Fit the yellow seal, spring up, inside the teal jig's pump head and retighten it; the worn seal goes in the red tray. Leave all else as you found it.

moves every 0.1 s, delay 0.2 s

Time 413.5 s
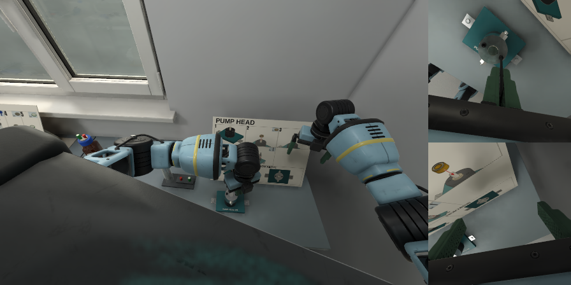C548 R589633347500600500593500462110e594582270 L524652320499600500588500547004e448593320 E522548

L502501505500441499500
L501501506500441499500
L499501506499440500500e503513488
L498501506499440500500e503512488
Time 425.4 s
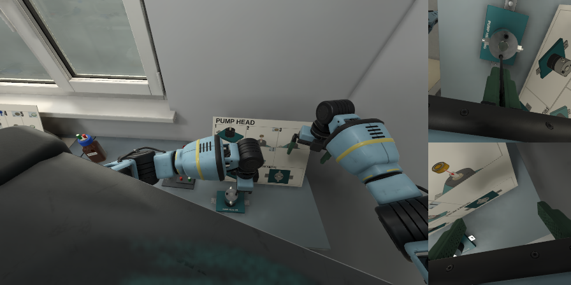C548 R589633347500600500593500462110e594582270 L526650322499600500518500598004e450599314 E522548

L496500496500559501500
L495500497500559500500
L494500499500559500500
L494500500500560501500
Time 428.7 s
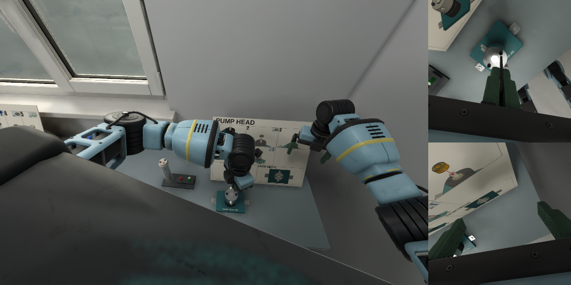C548 R589633347500600500593500462110e594582270 L521645322500600500542500409004e445579328 E522548

hold
hold
L500508499500499500500
L500515499500498500500
L500513499
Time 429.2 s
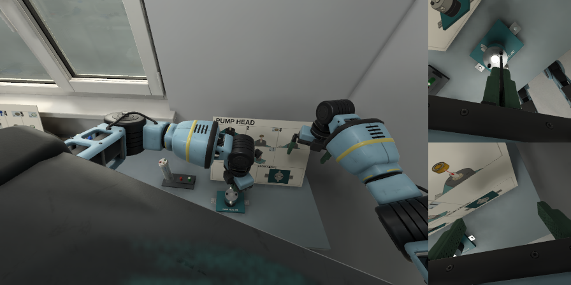C548 R589633347500600500593500462110e594582270 L520646321500600500542500409004e445579327 E522548

L501507500
L500505500
L500505500
L500503500
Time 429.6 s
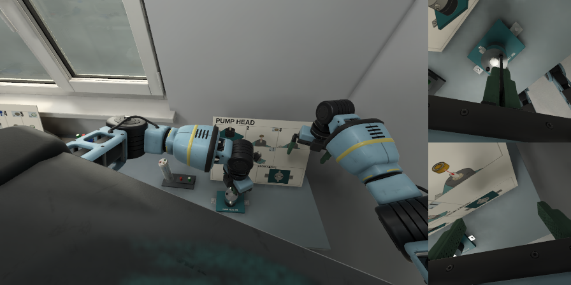C548 R589633347500600500593500462110e594582270 L520650321500600500544500410004e445581326 E522548

L500502500
hold
hold
L502501498500475500500
L503501496500451500500
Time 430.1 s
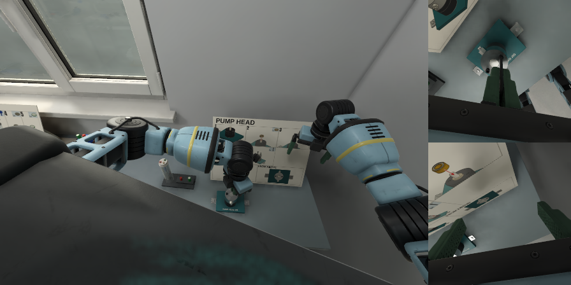C548 R589633347500600500593500462110e594582270 L520652321500600500544500410004e445582326 E522548

L505501496500441500500e503513493
L505501497499440499500
L506501499499440499500
L506501500500440499500
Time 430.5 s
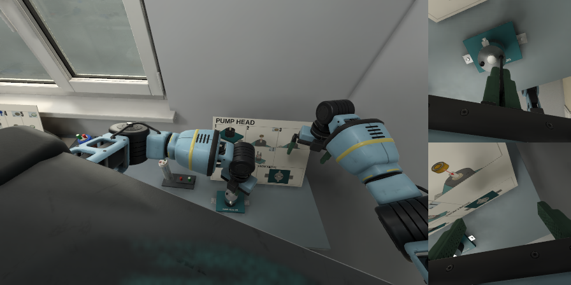C548 R589633347500600500593500462110e594582270 L521652320499600500585501448004e446586324 E522548

L506501502500439500500
L505501503500439499500
L504500504500440499500
L503500505500440499500
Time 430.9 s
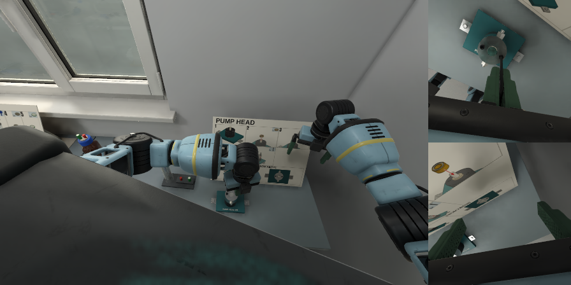C548 R589633347500600500593500462110e594582270 L524652320500600500594500534004e448592320 E522548

L502500506499440500500
L501501506499440500500
L499501506500440500500e504512488
L498501506500440500500
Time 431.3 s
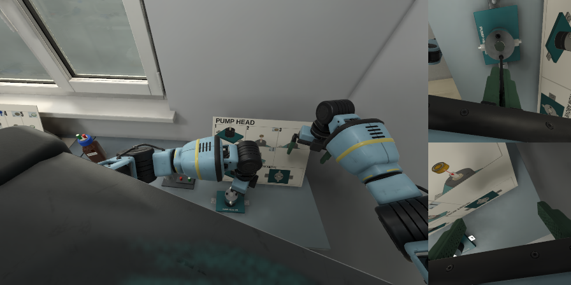C548 R589633347500600500593500462110e594582270 L526652322500600500533500594004e449599314 E522548

L497501506500441500500
L496501505500441500500
L494500504500440500500
L494500503499440500500
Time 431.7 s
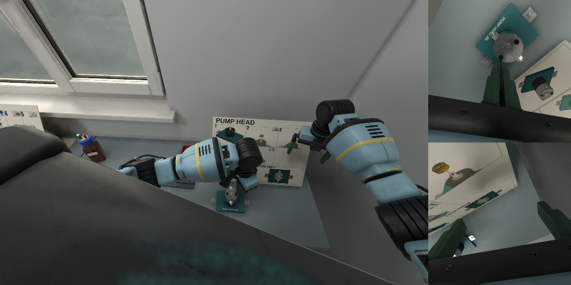C548 R589633347500600500593500462110e594582271 L526652324500600500448500585004e451605309 E522548

L493501502499441500500
L493501500500441500500
L493500499500440500500e506514478
L493500498500440500500e508513478
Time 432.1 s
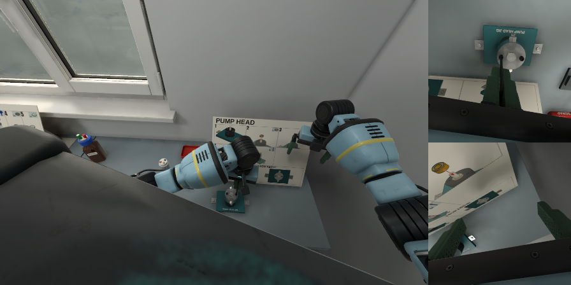C548 R589633347500600500593500462110e594582270 L524652326500600500401500513004e453612300 E522548

L494500497499441500500
L495500496499445501500
L497497497500467501500
L499494499500495501500
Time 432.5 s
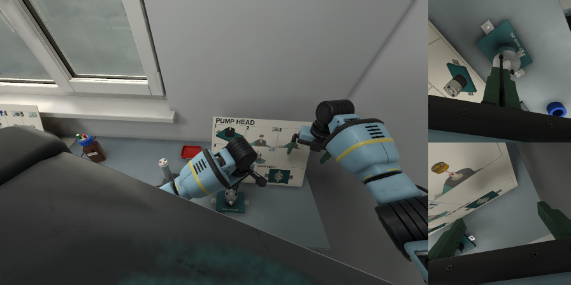C548 R589633347500600500593500462110e594582270 L521652325501600500427501431004e456618290 E522548

L501494502500526501500
L504497504500549500500
L505500504500558500500e486486529
L506500502500559500500e488484529
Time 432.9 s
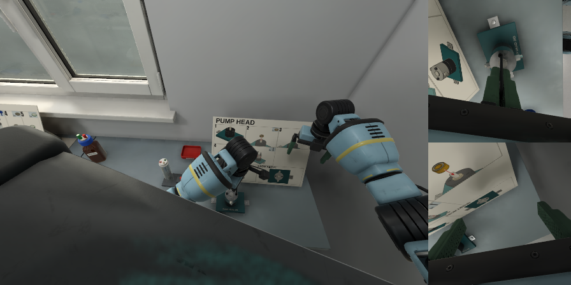C548 R589633347500600500593500462110e594582270 L521650325499600500437500422004e458619288 E522548

L506500501500559500500
L507500500499559500500
L507500499499560500500
L506499497500560500500
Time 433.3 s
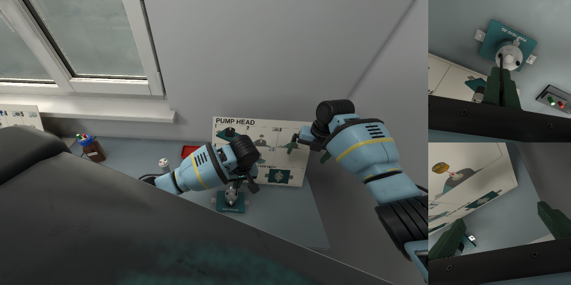C548 R589633347500600500593500462110e594582270 L523650326500600501400500498004e453613300 E522548

L504500496500559500500
L504500495500559501500
L502500495500559501500
L502499494500559500500
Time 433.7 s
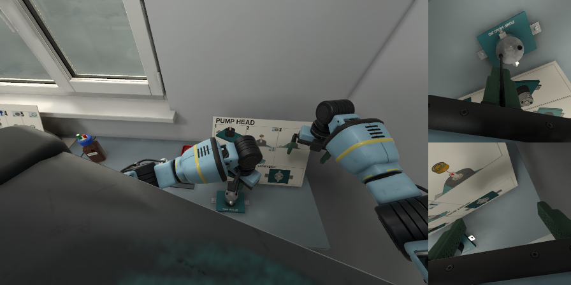C548 R589633347500600500593500462110e594582270 L525650324500600500436500576004e451606308 E522548

L500499494500559500500
L499500495500560500500
L498500495500560500500
L496500495500559501500
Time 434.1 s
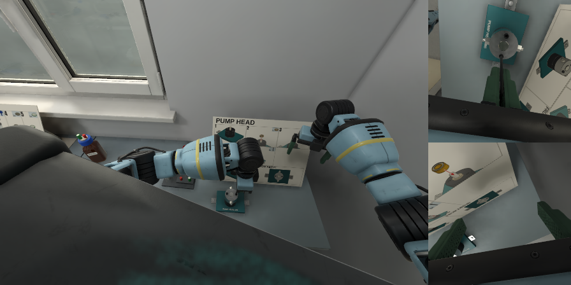C548 R589633347500600500593500462110e594582270 L526650322500600500518500598004e450599314 E522548

L495500496500559501500
L495500497500559500500
L495500499500560500500
L494500500500560500500
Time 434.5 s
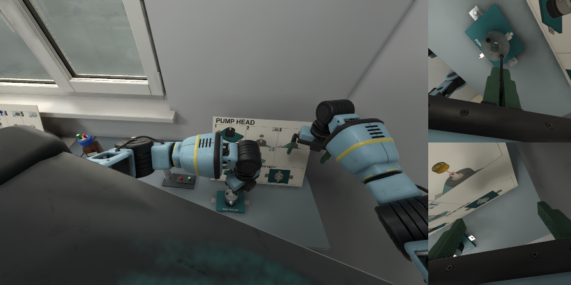C548 R589633347500600500593500462110e594582270 L524650320499600500588501548004e448593320 E522548

L494500501500559500500
L495500502500559500500
L496500504500559501500
L496500505501555501500
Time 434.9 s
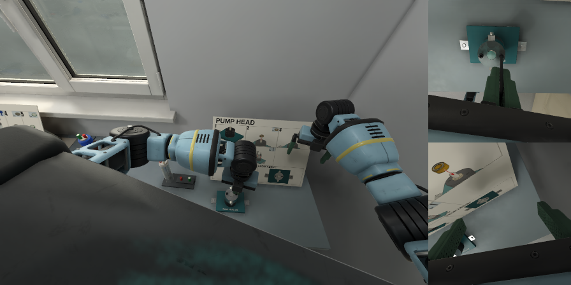C548 R589633347500600500593500462110e594582270 L522650320500600500593500463004e446586324 E522548

L497501503500535500500
L499502500500513500500
L500504500
L500505500
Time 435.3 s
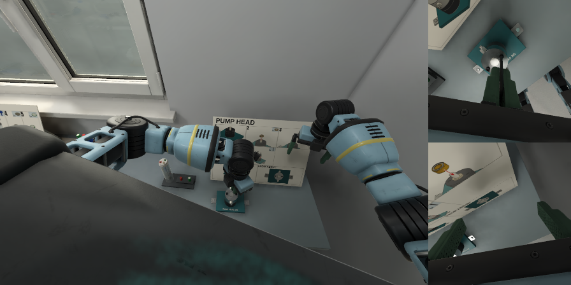C548 R589633347500600500593500462110e594582270 L520650322500600500544500410004e445581327 E522548

hold
L500503500
hold
hold
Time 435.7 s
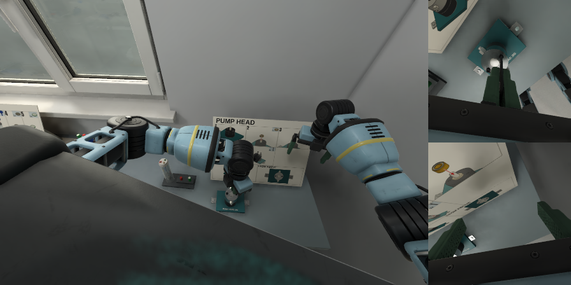C548 R589633347500600500593500462110e594582271 L520651322500600500542500409004e446581327 E522548

L500500500
L500497500
hold
L501499500
L500503500
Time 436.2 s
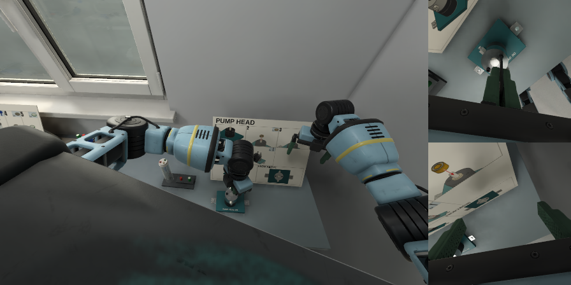C548 R589633347500600500593500462110e594582270 L520650321500600500542500409004e445581327 E522548

L500505500
L500504500
hold
hold
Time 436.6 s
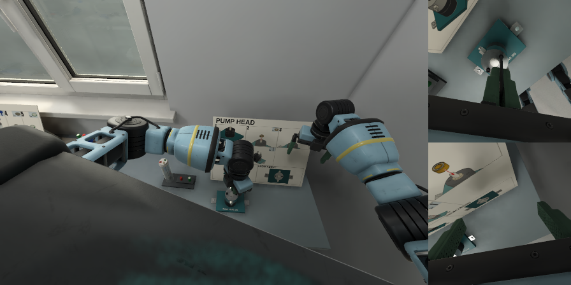C548 R589633347500600500593500462110e594582271 L520651322500600500542500409004e446581327 E522548

hold
L500495500
L500487500
L500482501
L500485500
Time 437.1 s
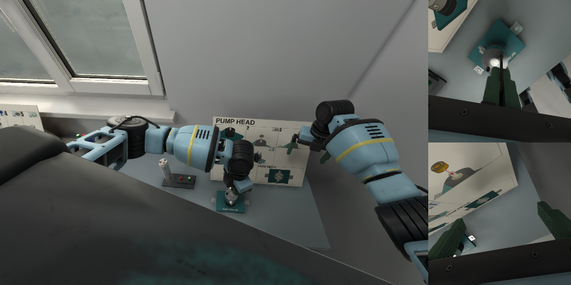C548 R589633347500600500593500462110e594582270 L520650321500600500542500409004e445581326 E522548

L500494500
L500501500
hold
L500501500
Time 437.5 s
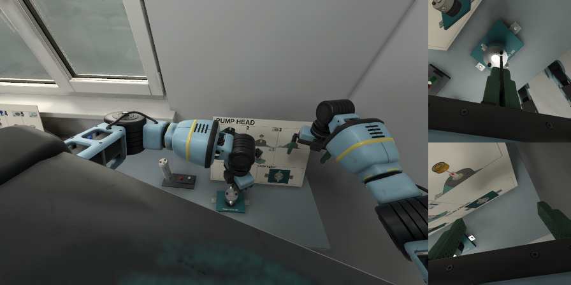C548 R589633347500600500593500462110e594582270 L520645322500600500542500409004e445579328 E522548

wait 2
L500509499500498500500
L500515499500497500500
L500513499500497500500
L501507500
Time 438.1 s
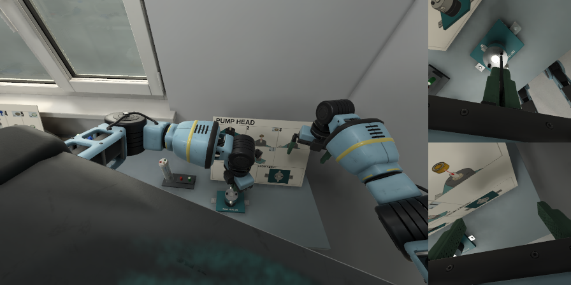C548 R589633347500600500593500462110e594582270 L520648321499600500544500410004e445581327 E522548

L500505500
L500505500
hold
L500503500
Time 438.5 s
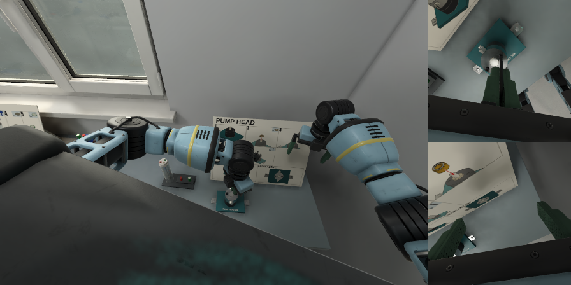C548 R589633347500600500593500462110e594582270 L520651321500600500546500411004e445582326 E522548

L500501500
hold
L500501500500497500500
L502501498500477499500
L504501496500455499500e501509496
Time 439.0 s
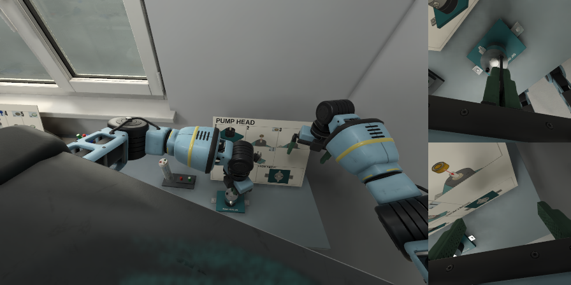C548 R589633347500600500593500462110e594582270 L520652321500600500546500411004e446582326 E522548

L505501496499445499500
L506501497499443499500
L506501499499443499500
L506501500500443499500
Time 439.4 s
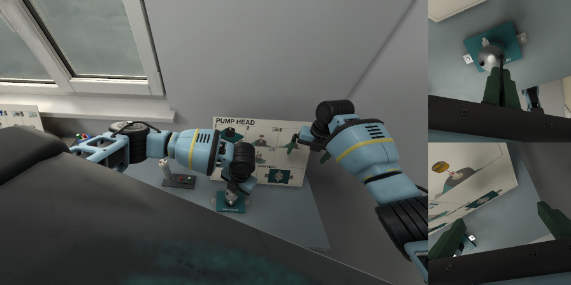C548 R589633347500600500593500462110e594582270 L522652320500600500585500447004e446585324 E522548

L506501501500443499500
L506501502500442499500
L505501504499442499500
L504501505499443499500
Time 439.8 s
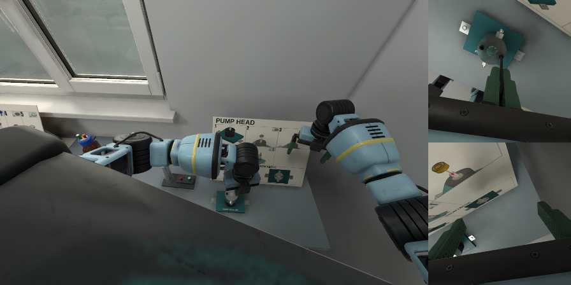C548 R589633347500600500593500462110e594582270 L524652320500600500596500528004e448592320 E522548

L503501505500443500500
L502501506500442500500
L500501506500442500500
L499501506500443500500
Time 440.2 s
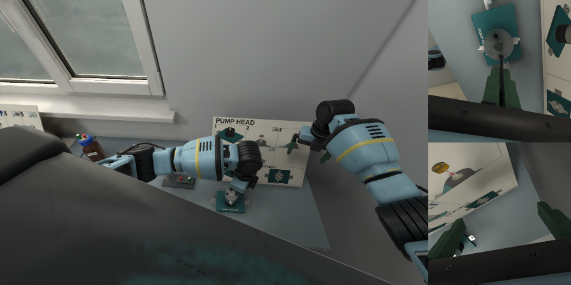C548 R589633347500600500593500462110e594582270 L526652322500600500533500595004e450600314 E522548

L498501506500443500500e502512488
L497501506500443499500
L495501505500444499500
L495501504500444500500
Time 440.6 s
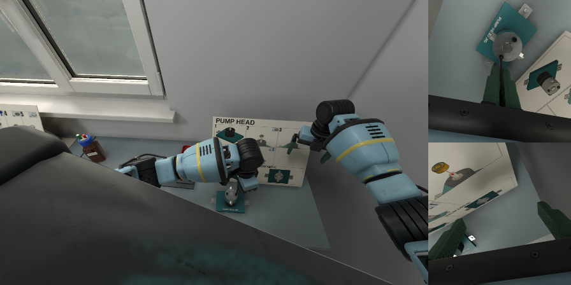C548 R589633347500600500593500462110e594582270 L526652324500600500460500591004e451604310 E522548

L494501502500443500500
L494500501500447500500
L496497501500469500500
L498494500
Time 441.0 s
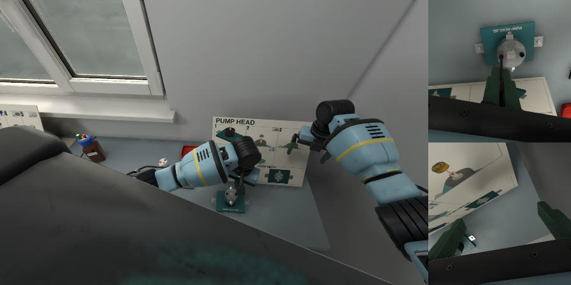C548 R589633347500600500593500462110e594582270 L524652326500600500405500531004e452611302 E522548

hold
L500498500
L501499500500501500500
hold
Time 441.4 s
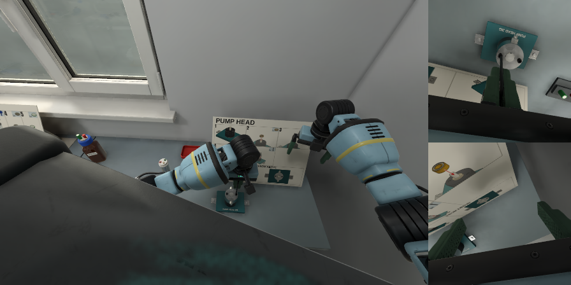C548 R589633347500600500593500462110e594582270 L523650326500600500400500504004e453613300 E522548

L500500500
R497501499500500500466 L499499500500501500500
R485504495500498500500 L492490500500504500500e491494509
R471508490500496500500 L483481500500509500500e478487519
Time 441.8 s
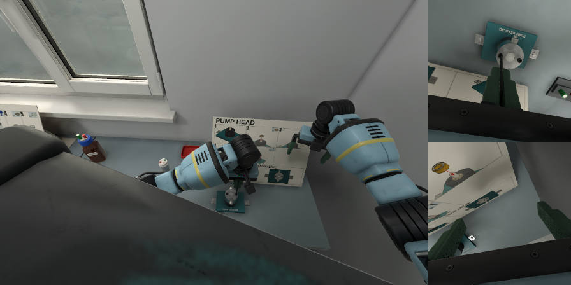C548 R589633347500600500593500462110e594582270 L523650326500600500400500505004e453612300 E522548

R457512485500494500500 L467484501499518499500e458480526
R448515482500493500500 L452493501499525499500e441476526
R444516481500493500500 L444499501499529499500e436477516
R443516480499493500500 L442501501499531500500
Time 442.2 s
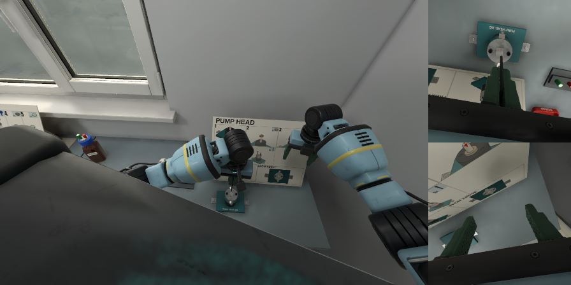C548 R577636343500600500594500467076e592588268 L516644326500600501402500519004e443608307 E522548

R444515481499492500500 L442502501499531500500
R444516481500492500500 L442502501499531500500
R444516481500493500500 L442502502500531499500
R445516481500493500500 L442502503500531499500
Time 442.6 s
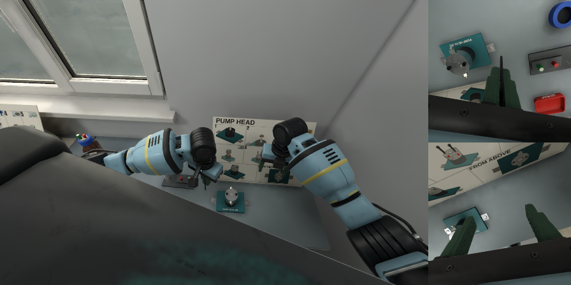C548 R550644334500600500598500479076e581598264 L488644326502600499423502564004e410596309 E522548

R446517481500493501500 L443502505500531499500
R451518483500493501500 L443501507500531499500
R465519488499495500500 L443501509500531499500
R480519493 L444501512500531499500
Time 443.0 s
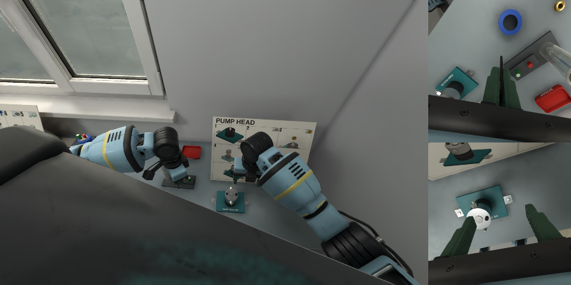C548 R529650327500600500599500488076e573603263 L466645328503600498455503589004e392585304 E522548

R491512497500499500500 L444502513500531499500
L444502514500531499500
L445502514501531498500
L445502515501531498500
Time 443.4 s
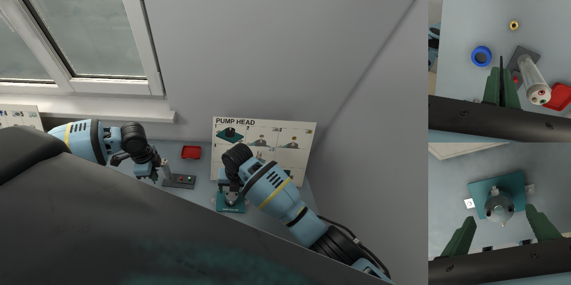C548 R519657323500600500600499493076e566605262 L442645332504600496499504600004e377568296 E522548

L445503515501531498500
L447506514501529499500
L458516511501524499500
L471527508501518499500
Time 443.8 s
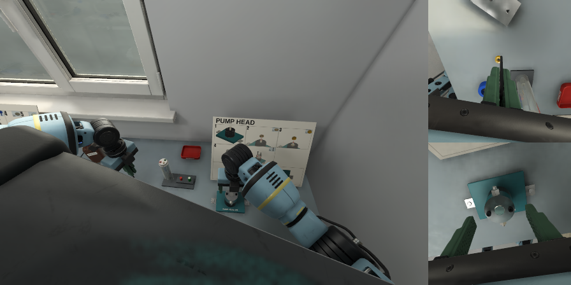C548 R519657323500600500600500493076e566605262 L418646339505600495543502590004e370555291 E522548

L484530504500510500500
L494525501500504500500
L499514500
hold
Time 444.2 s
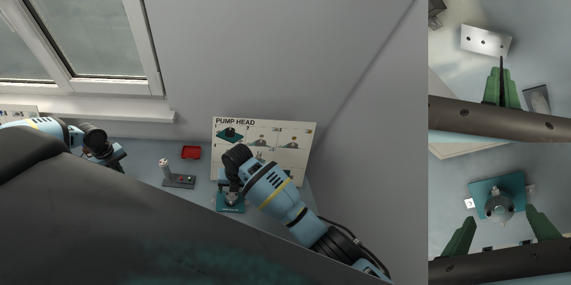C548 R519657323500600500600500493076e566605262 L404655342506600494565500576004e370557290 E522548

hold
hold
R500509499 L501508501
R500518499500501501492 L501516502
